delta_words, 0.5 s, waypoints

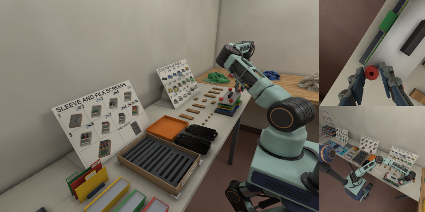R 538 428 1103, 0 100 0, -98 0 -22, 30. Base. Camera 1360, -2 44 90, 100 5 0

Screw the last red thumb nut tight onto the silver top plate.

R right 0 ccw 18 open 8 B500500500
